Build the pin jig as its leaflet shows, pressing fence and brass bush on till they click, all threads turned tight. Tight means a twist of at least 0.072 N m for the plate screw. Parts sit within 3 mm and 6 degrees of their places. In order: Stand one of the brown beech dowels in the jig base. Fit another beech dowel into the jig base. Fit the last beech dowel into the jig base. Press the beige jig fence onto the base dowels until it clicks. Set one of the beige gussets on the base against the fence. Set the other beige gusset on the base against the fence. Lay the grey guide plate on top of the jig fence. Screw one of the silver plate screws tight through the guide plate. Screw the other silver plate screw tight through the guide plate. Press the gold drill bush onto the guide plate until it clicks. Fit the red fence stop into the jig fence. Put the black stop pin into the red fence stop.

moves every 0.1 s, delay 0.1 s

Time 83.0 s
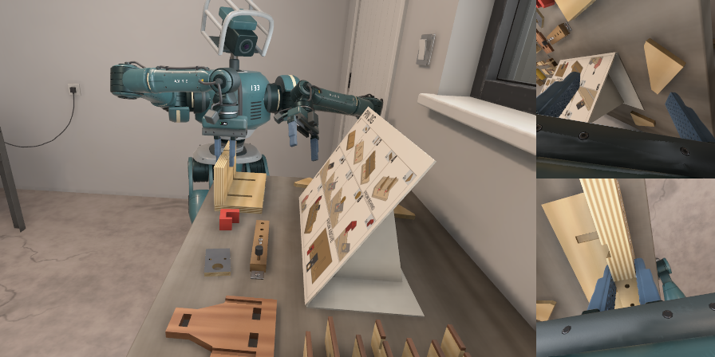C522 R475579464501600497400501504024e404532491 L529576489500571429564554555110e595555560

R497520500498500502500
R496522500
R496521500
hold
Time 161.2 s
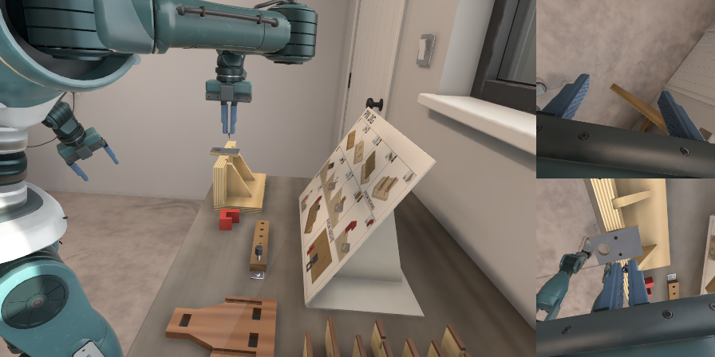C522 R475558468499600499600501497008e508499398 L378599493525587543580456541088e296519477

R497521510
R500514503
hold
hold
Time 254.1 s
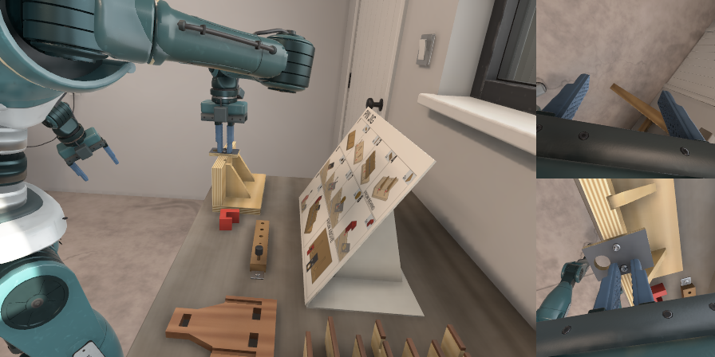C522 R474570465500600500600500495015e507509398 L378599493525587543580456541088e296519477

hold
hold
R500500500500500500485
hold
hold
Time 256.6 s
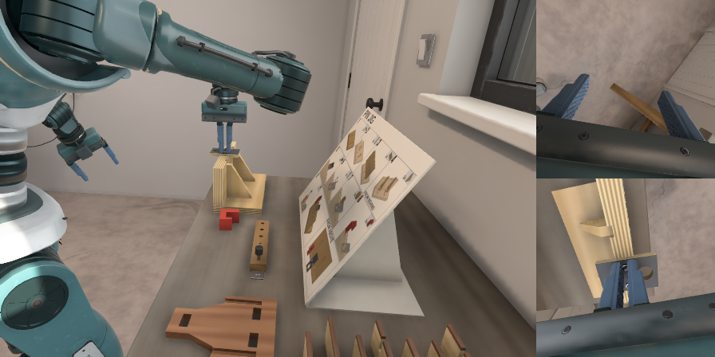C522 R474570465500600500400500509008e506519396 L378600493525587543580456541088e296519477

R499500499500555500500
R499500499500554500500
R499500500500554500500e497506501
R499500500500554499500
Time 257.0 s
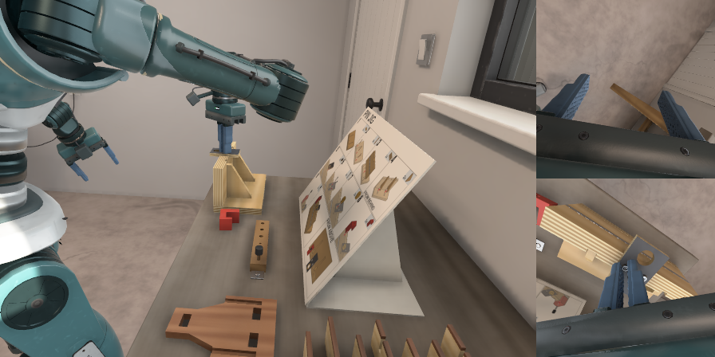C522 R474570464500600500438500579008e505522396 L378599493525587543580456541088e296519477

R499500500501555499500
R499500500501555500500
R499500500501554500500e496508500
R500500500500551500500
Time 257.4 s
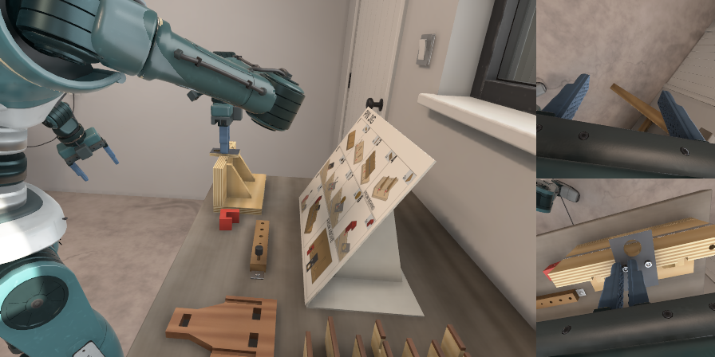C522 R474570464500600500515500599008e503526396 L378599493525587543580456541088e296519477

R500500500500532500500
R500500500500512500500
hold
hold
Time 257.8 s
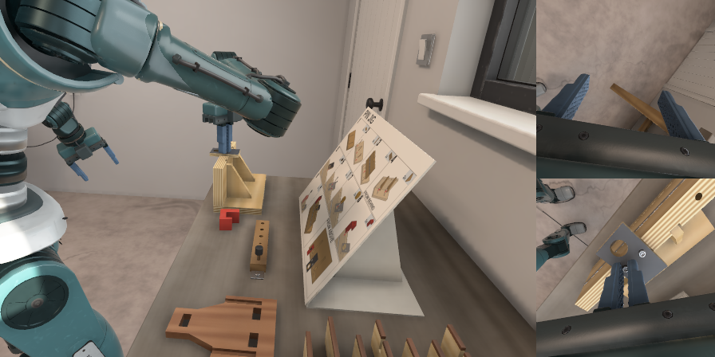C522 R474570464500600500560500580008e502528396 L378599493525587543580456541088e296519477

hold
hold
R499500500
R499501500
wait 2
R499501500500500500510
R499501500500500500508
hold
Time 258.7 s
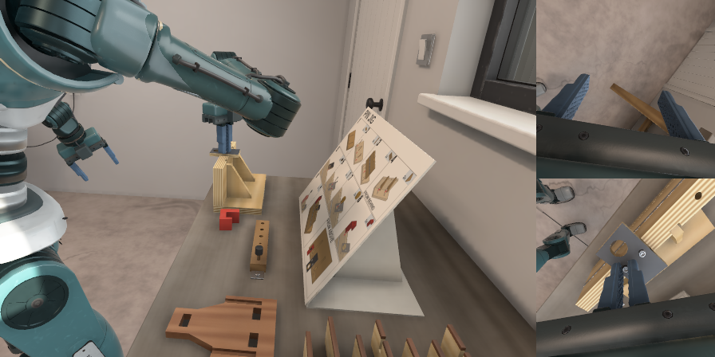C522 R473570464500600500560500580013e502528396 L378599493525587543580456541088e296519477

hold
R500500500500487500500
R500500500500466500500
R500500500500451500500
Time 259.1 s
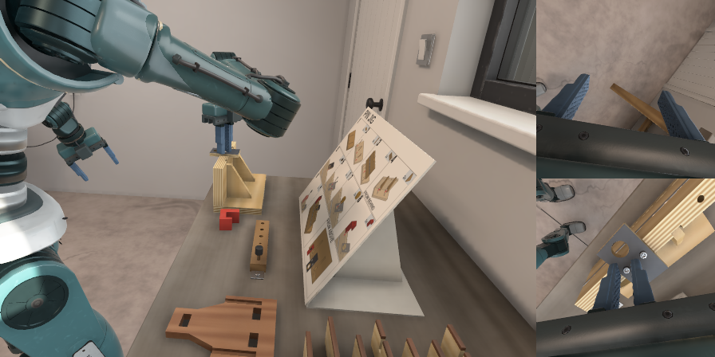C522 R473570464500600500554500584016e502528396 L378599493525587543580456541088e296519477

R500500500499446501500e506488500
R501500500499446501500
R501500500500446500500
R500500500500446500500
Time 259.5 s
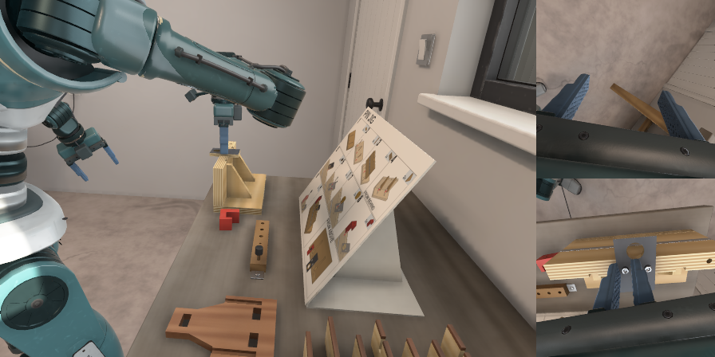C522 R473570465500600500480500598016e504524396 L378600493525587543580456541088e296519477

R500500500499445500500
R500500500499445500500e503490501
R500500500500446501500
R500500500499446501500
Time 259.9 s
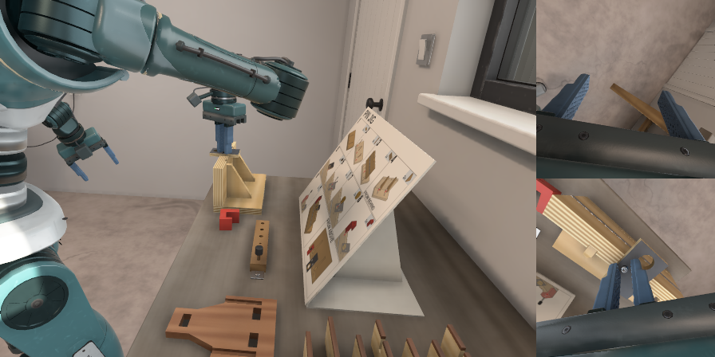C522 R473570465500600500410500543016e506519396 L378599493525587543580456541088e296519477

R500500500499446500500
R500500500500446500500
R500500500500445501500e503491500
R501500500499445501500
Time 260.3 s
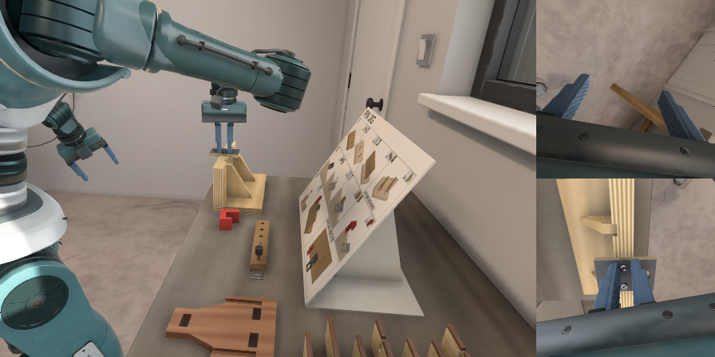C522 R473570465500600500404500474015e506517397 L378599493525587543580456541088e296519477

R501500500500446500500
R500500500500446500500
R500500500500446500500
R500500500500445500500
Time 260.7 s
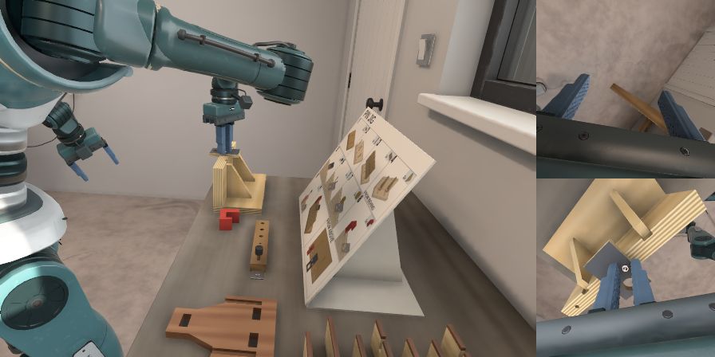C522 R474570464500600500454500411016e507514397 L378599493525587543580456541088e296519477

R500500500499445500500e501492501
R500500500499446500500
R500500500500446501500
R500500500500446501500
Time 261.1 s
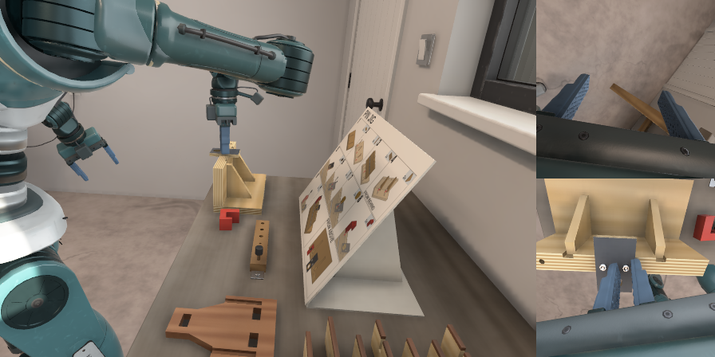C522 R473570465500600500533500406016e507512398 L378599493525587543580456541088e296519477

R500500500500446500500
R500500500500445500500e501493501
R500500500499445500500
R501500500499458500500
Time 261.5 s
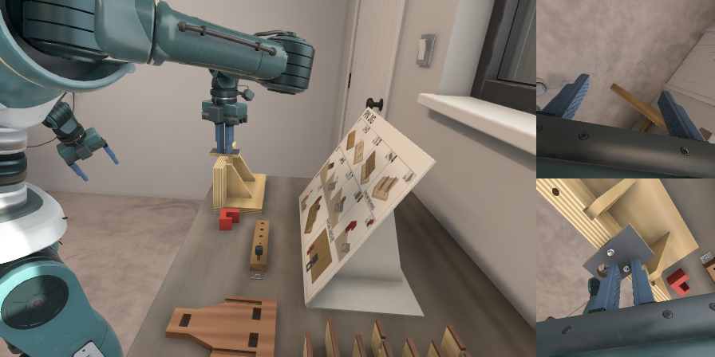C522 R473570464500600500592500460016e507510398 L378600493525587543580456541088e296519477

R501500499500480500500
hold
hold
hold
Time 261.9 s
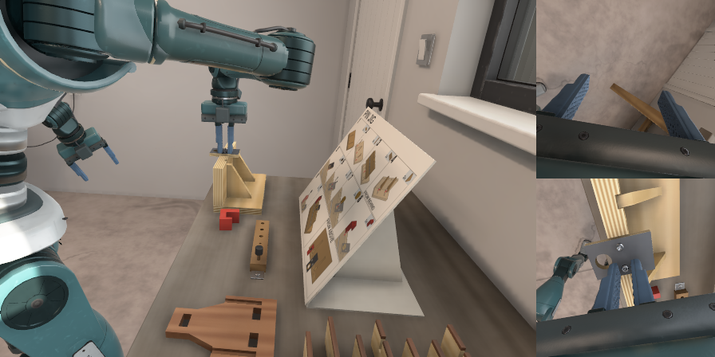C522 R474570464500600500600500497015e508509398 L378599493525587543580456541088e296519477

R500500500500500500485
hold
hold
hold
R500500500500512500500
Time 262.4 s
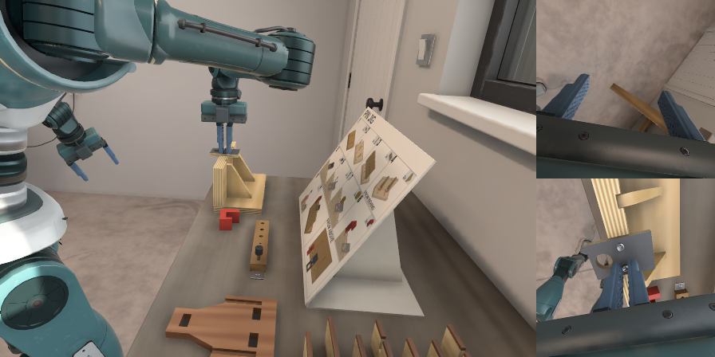C522 R474570464500600500600500498008e508509397 L378599493525587543580456541088e296519477

R500500500500534500500
R500500500500549500500
R501500500500554500500e500502499
R501500500500555499500
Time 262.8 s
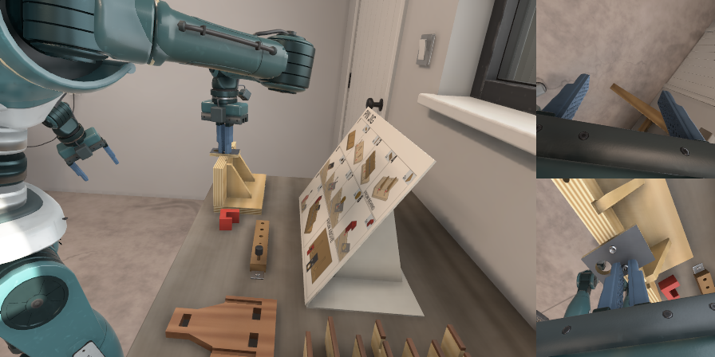C522 R474570464500600500590500456008e508510397 L378599493525587543580456541088e296519477

R501500500500555499500
R500500500501555499500
R500500499501555499500e500503499
R500500499500555500500
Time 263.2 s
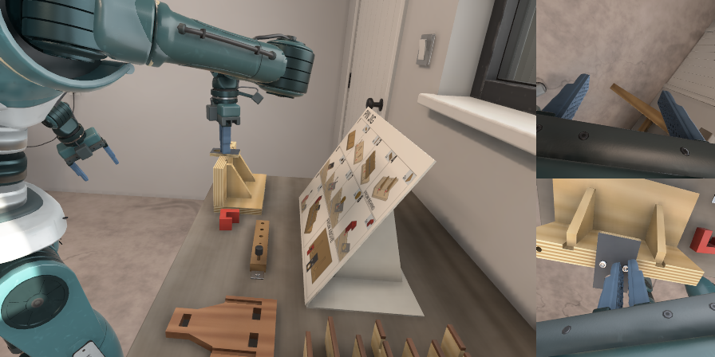C522 R474570464500600500529500404008e507512397 L378600493525587543580456541088e296519477

R500500499500554500500
R500500499500554500500
R500500499500555500500
R500500499500555500500e500503499
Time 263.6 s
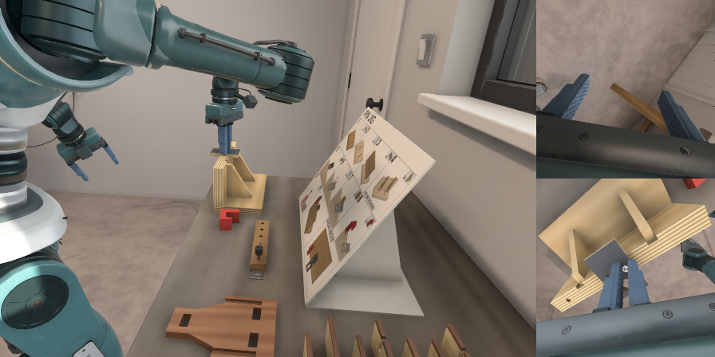C522 R474570464500600500450500413008e507515396 L378600493525587543580456541088e296519477

R499500500500555500500
R499500500500555500500
R499500500500554500500
R499500500500554500500
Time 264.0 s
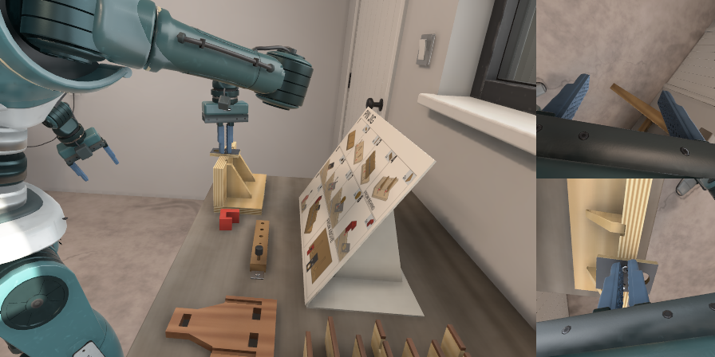C522 R474570464500600500401500488008e506518396 L378599493525587543580456541088e296519477

R499500500500555499500e498505500
R499500500500555500500
R499500500501554500500
R500500500501554500500
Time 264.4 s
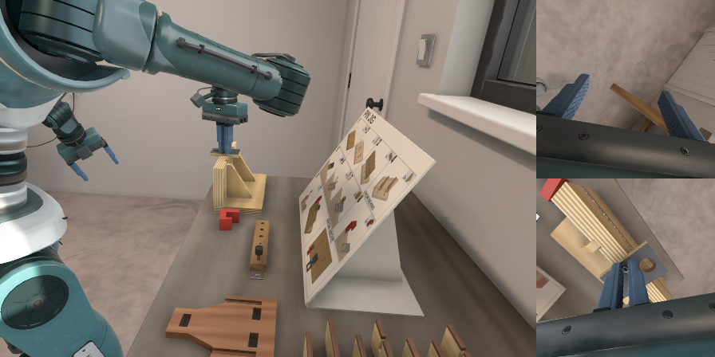C522 R474570464500600500423500564008e505521396 L378599493525587543580456541088e296519477

R500500500500555500500
R500500500500555499500e497506501
R500501500500555499500
R500501500501555499500
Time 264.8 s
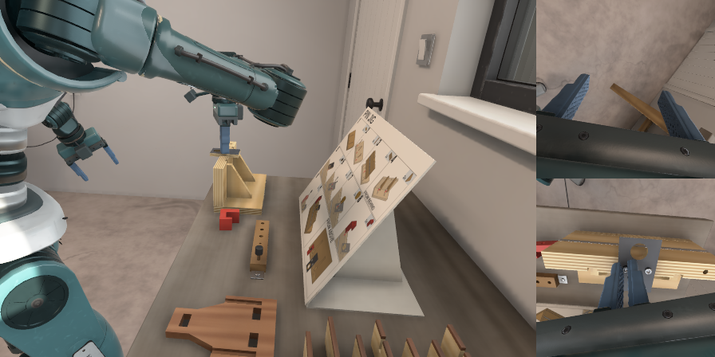C522 R474570464500600500484500599008e504524396 L378600493525587543580456541088e296519477

R500501500501554500500
R500501499500542500500e498506499
R501501499499521500500
hold
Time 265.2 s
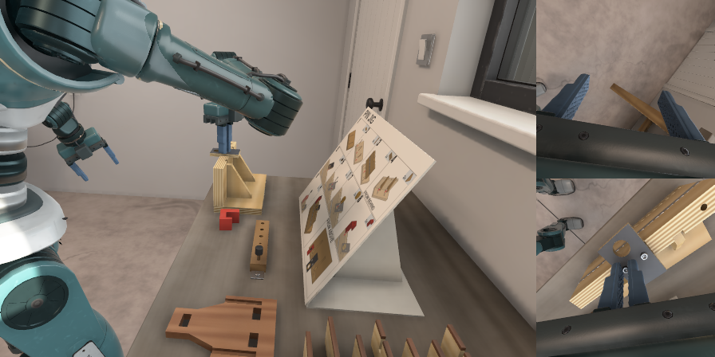C522 R474570464500600500558500581008e503527396 L378600493525587543580456541088e296519477

hold
R500501499500500500510
R500501499500500500507
hold
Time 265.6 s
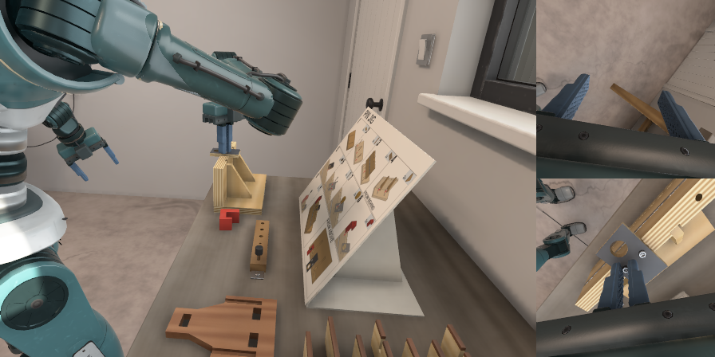C522 R474570464500600500560500580013e503527396 L378599493525587543580456541088e296519477

hold
R500500500500496500500
R500500500500477500500
R500500500500457500500
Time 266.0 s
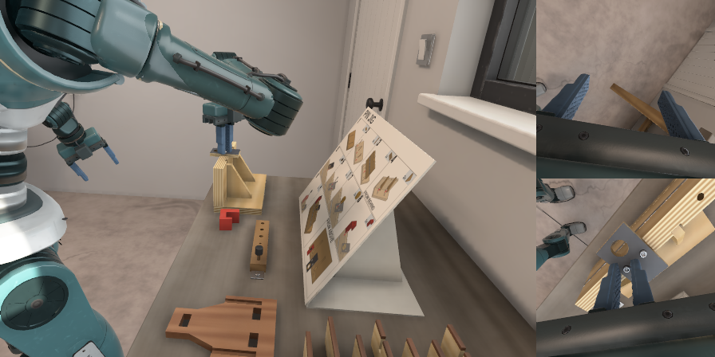C522 R474570464500600500558500581015e503527396 L378599493525587543580456541088e296519477

R500500500499447500500
R500500500499445500500
R500500500500446501500e505489500
R500500500500446501500
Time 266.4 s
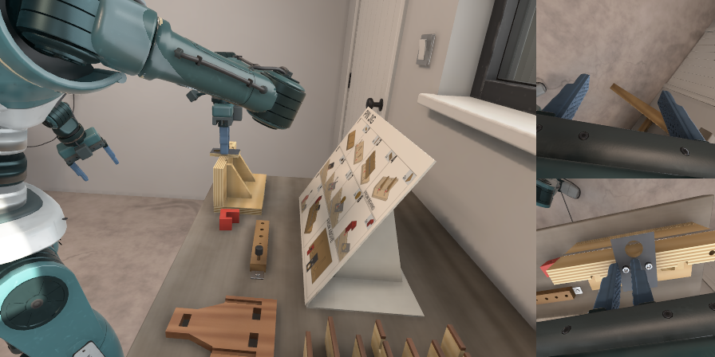C522 R474570464500600500479500598015e505523396 L378599493525587543580456541088e296519477

R500500500500446500500
R500500500499446500500
R500500500499446500500
R500500500499445501500e502490502
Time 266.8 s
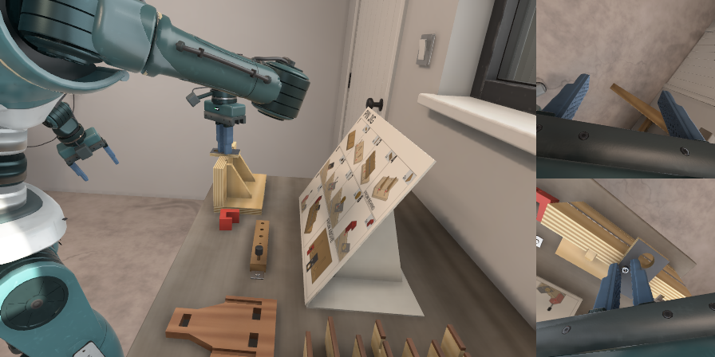C522 R474570464500600500420500560015e505520396 L378599493525587543580456541088e296519477

R501500500500445501500
R501500500500446501500
R500500500500446500500
R500500500500446500500
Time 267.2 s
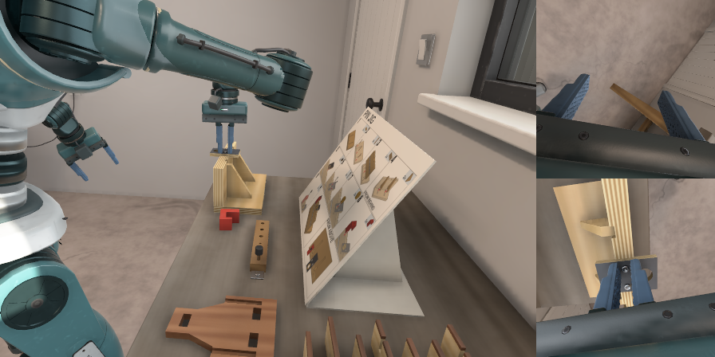C522 R474570464499600500401499483015e506517396 L378599493525587543580456541088e296519477

R500500500500446500500
R500500500499446500500e502490501
R500500500499445500500
R500500500500445500500
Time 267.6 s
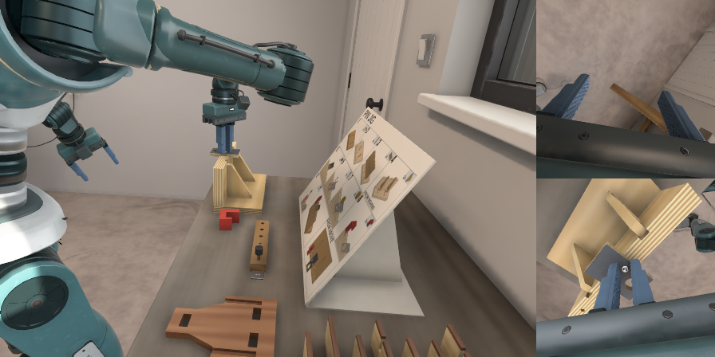C522 R474570464500600500445500416015e507514397 L378599493525587543580456541088e296519477

R500500500500446501500
R500500500499446501500
R500500500500446500500
R500500500500446500500
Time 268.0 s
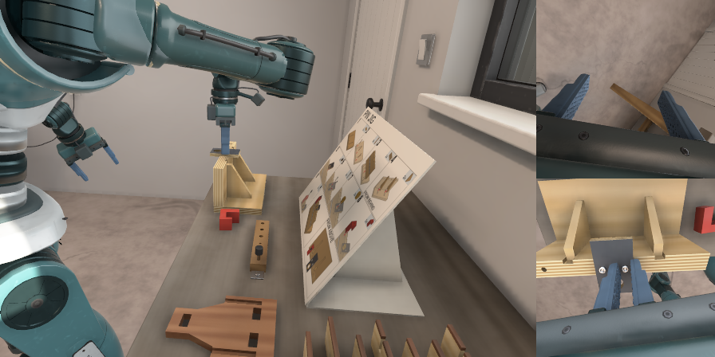C522 R474570464500600499534500406015e507512397 L378599493525587543580456541088e296519477

R500500500500445500500e501492501
R500500500500445500500
R500500500499446500500
R500500500499450501500
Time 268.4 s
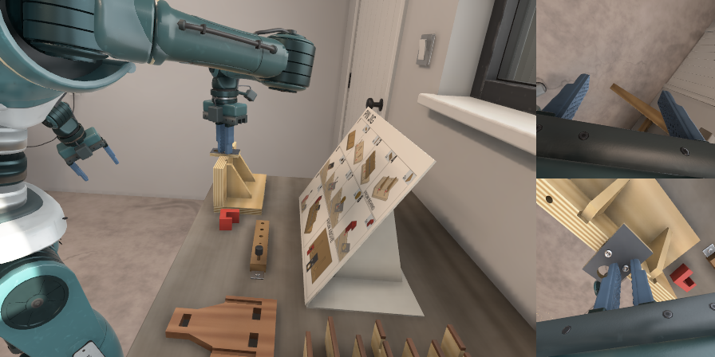C522 R474570464500600500587500451015e508509397 L378599493525587543580456541088e296519477

R500500500500468501500
R501500499
hold
hold
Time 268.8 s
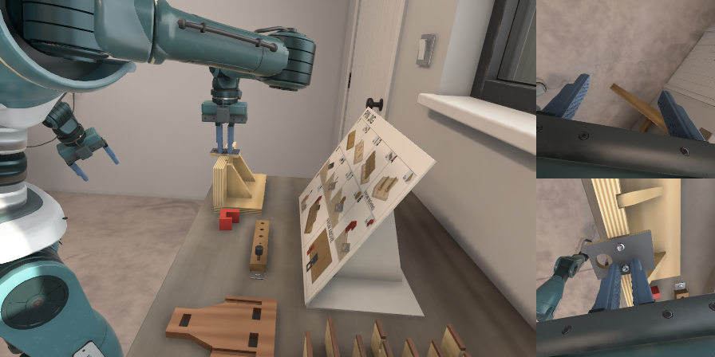C522 R474570464500600500600500498015e508509397 L378599493525587543580456541088e296519477

hold
R500500500500500500486
hold
hold
hold
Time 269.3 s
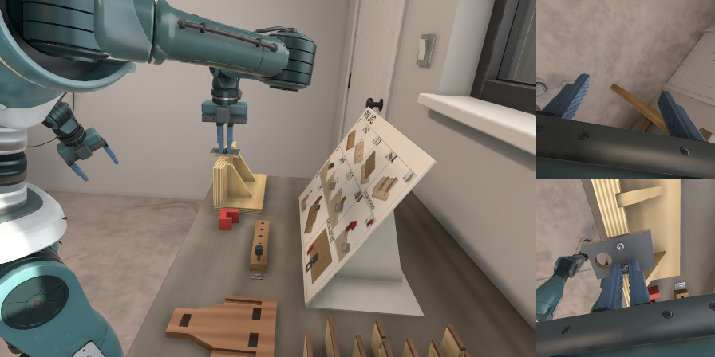C522 R474570464500600500600500498009e508509397 L378599493525587543580456541088e296519477

R501500500500512500500
R501500500500534499500
R501500501500549499500e499502501
R501500501500554499500
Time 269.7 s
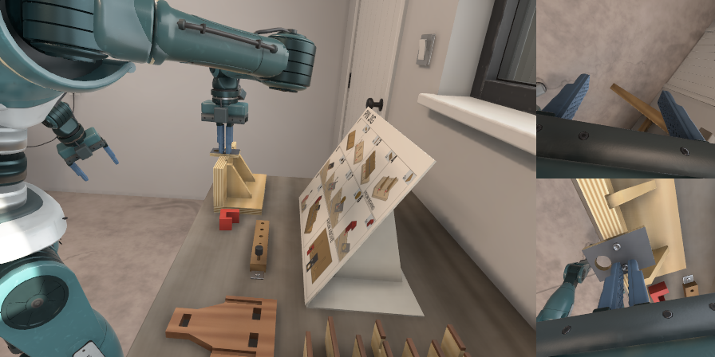C522 R474570464500600500594500465008e508510397 L378599493525587543580456541088e296519477

R501500500500555499500
R501500500501555499500e500503499
R500500499501555500500
R500500499500555500500
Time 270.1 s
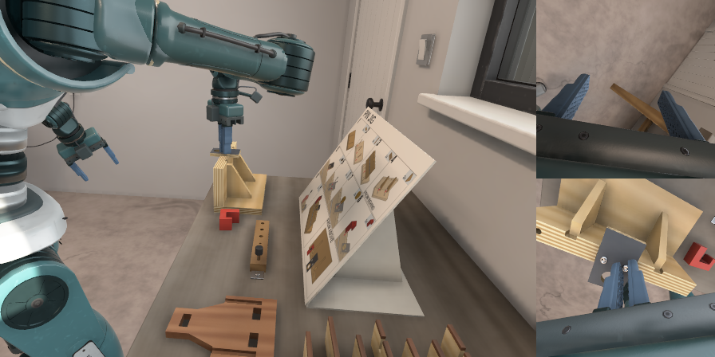C522 R474570464500600500548500412008e507511397 L378599493525587543580456541088e296519477

R500500499500554500500
R500500500500554499500e499504500
R500500500500555500500
R500500499500555500500
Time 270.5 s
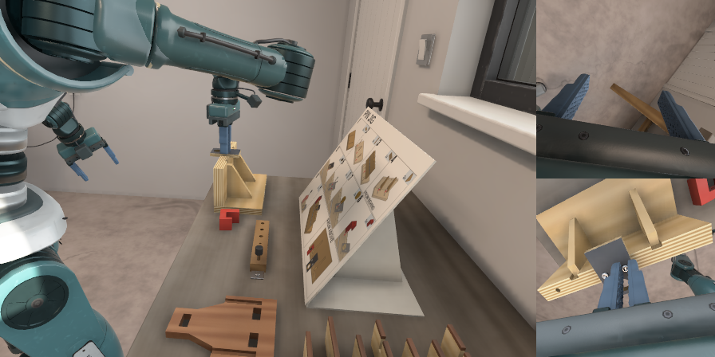C522 R474570464500600500469500405008e507514397 L378599493525587543580456541088e296519477

R500500499500555500500e499504500
R499500500500554500500
R499500500500554500500
R499500500500555500500
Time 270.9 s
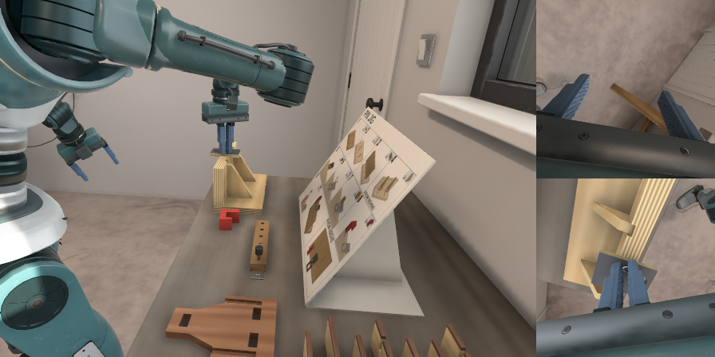C522 R474570464500600500409500458008e507516396 L378599493525587543580456541088e296519477

R499500500500555500500
R499500500500555499500e499505499
R499500500501555500500
R500500500501554500500
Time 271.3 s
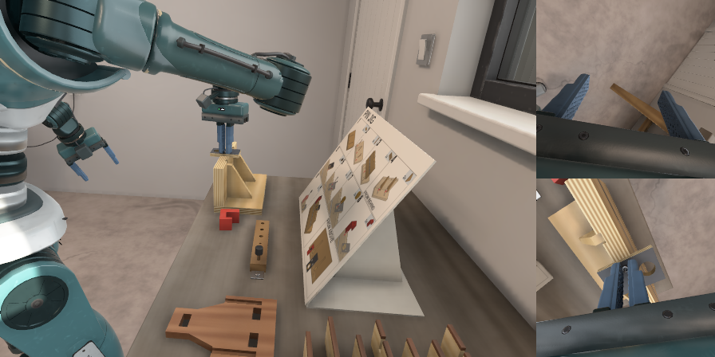C522 R474570464500600500407500538008e506519396 L378599493525587543580456541088e296519477

R500500500500554500500
R500500500500555499500e497506500
R500500500501555499500
R500500500501555500500
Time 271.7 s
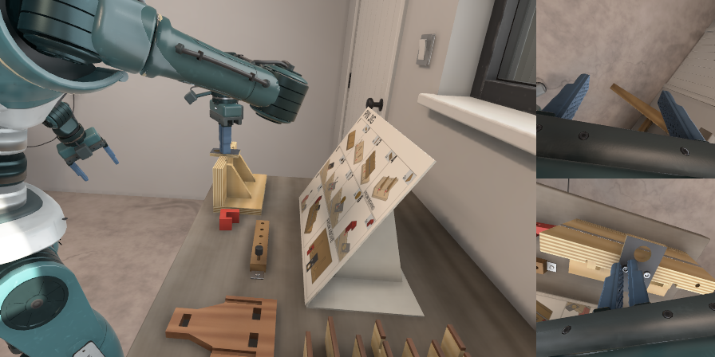C522 R474570464500600500474500596008e504523396 L378599493525587543580456541088e296519477

R500500500500555500500
R500500500500555500500e497507500
R500501500500542499500
R501501499500520500500
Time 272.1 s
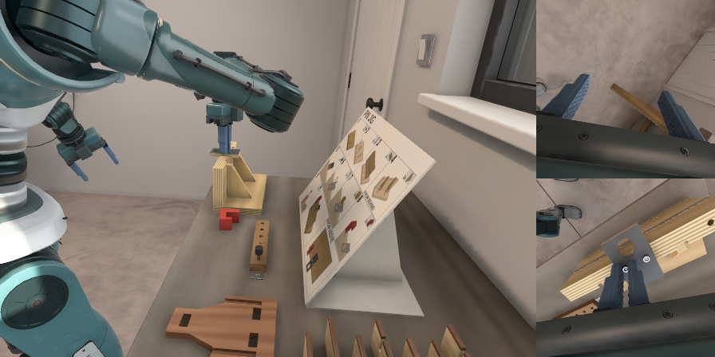C522 R474570464500600500544500590008e503526396 L378600493525587543580456541088e296519477

R500501499500506500500
hold
hold
R500501499500499500510
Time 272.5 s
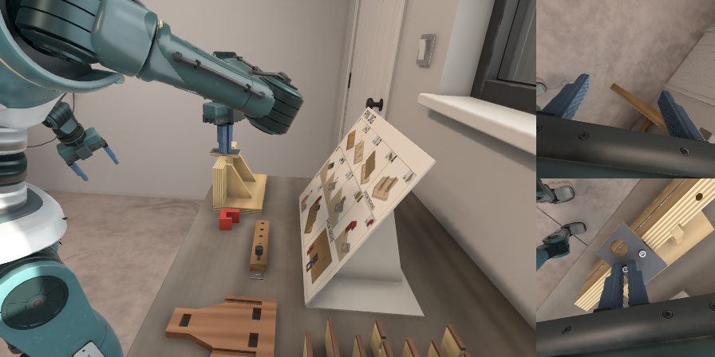C522 R474570464500600500560500580008e503527396 L378599493525587543580456541088e296519477

R500501499500499500508
hold
hold
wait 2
R503489496501498500500
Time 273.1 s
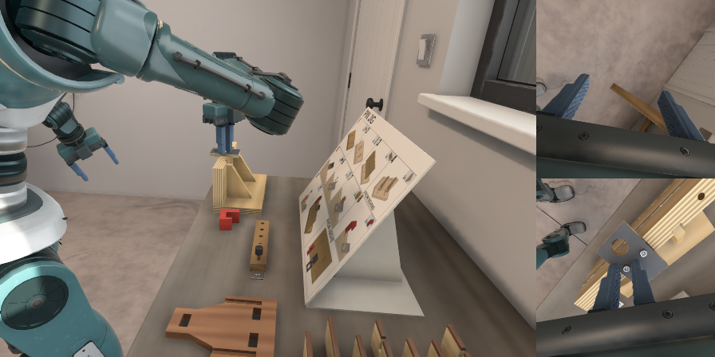C522 R474570464500600500559500581016e503527395 L378599493525587543580456541088e296519477

R506479490502495500503
R514476476506488501500
R522477463509481502506
R526478455511477502500
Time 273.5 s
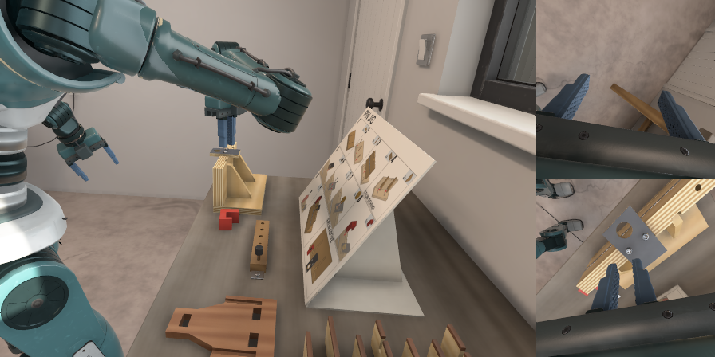C522 R477563459500600505551496586019e508525389 L378600493526587543580456541088e296519477

R526478453511476502500
R524478453510476501500
R523478451510477499505
R522477449509477497500
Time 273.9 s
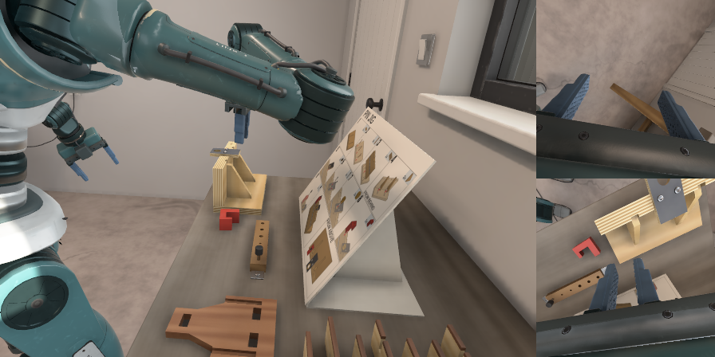C522 R487553438494598521519481596022e516520359 L378599493526587543580456541088e296519477

R521477448508477496500
R520478448507477495500
R520479448507478494505
R519483446505477493500
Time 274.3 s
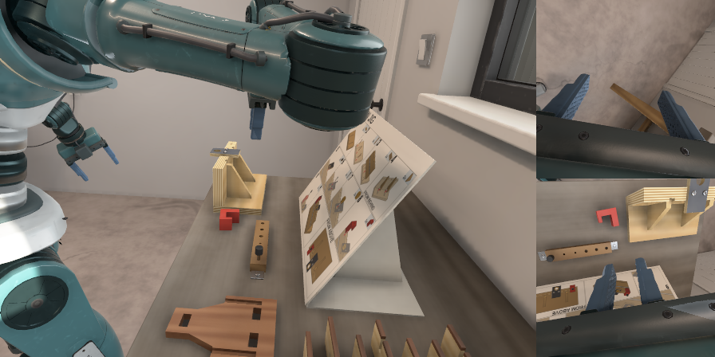C522 R496543415492595531484468593027e512506325 L378599493525587543580456541088e296519477

R520487444503477492500e452446438
R520490442502477491500e445455447
R520493441501476490505e444468457
R520495441501476489500e446480467
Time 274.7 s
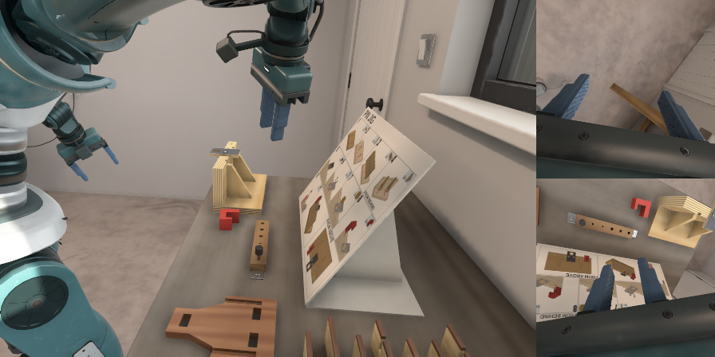C522 R504537387493594534445468577036e485481295 L378599493525587543580456541088e296519477

R522498442500476489503e452490474
R528508447497475488500
R534519453494473487500
R538526456491472487500
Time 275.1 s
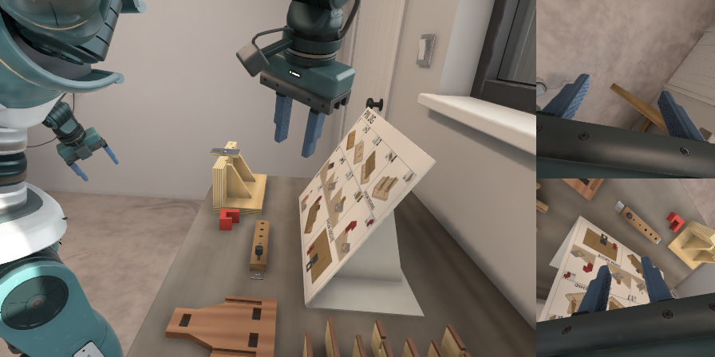C522 R514538363498595530417481552040e470478287 L378599493526587543580456541088e296519477

R539528458491472487505
R541529461490472486500
R542529464490473486500
R544529470487473487500
